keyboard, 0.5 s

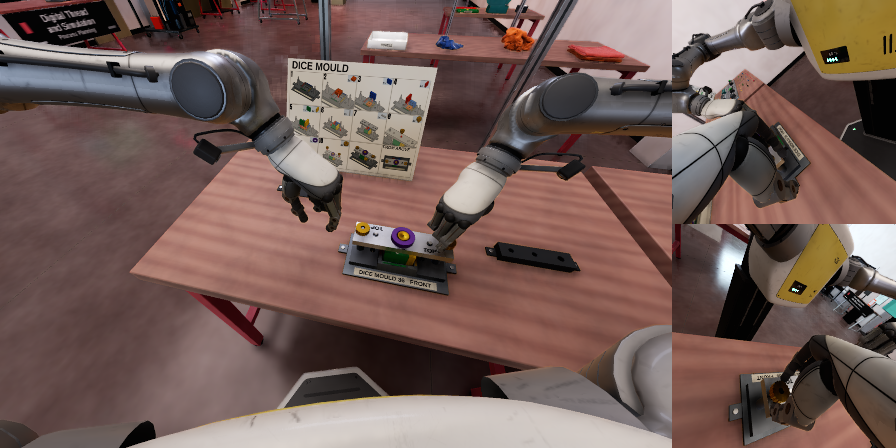R 226 364 265, -1 100 -1, -78 -1 -63, 21, tips 14 25 134, 17 77 136, 7 47 78, -11 43 71. L -37 315 271, 0 100 0, -93 0 38, 23, tips 14 -24 134, 16 -78 136, 7 -47 80, -11 -44 71. Base. Camera 467, 0 77 64, 100 0 0

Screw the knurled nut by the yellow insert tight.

R> q26 middle 0 0 1 L> x1
